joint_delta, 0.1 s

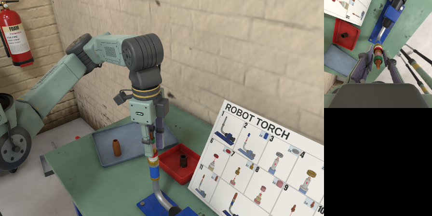R joints -8 106 66 119 64 102 143, 438 -307 233, 0 0 -100, -99 -17 0, 27. Torso joints 616. Base. Camera -3 -650 673, 71 49 -51, 53 -84 -7

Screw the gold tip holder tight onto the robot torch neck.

R478547522502473454243500 B500500500
